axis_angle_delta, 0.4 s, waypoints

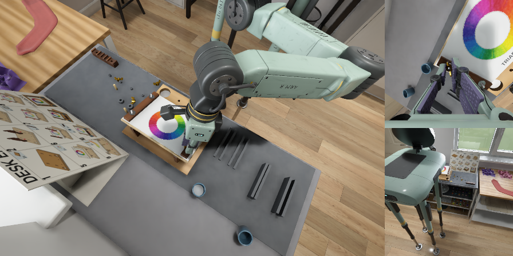R 686 104 915, 26 1 -97, -83 -52 -23, 11. Base. Camera 807 169 1375, -34 -18 -92, -57 82 5

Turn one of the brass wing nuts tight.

position: 0.0 -0.1 0.0; rotation: 0.26 0.01 -0.97 50.7; gripper: 0.0
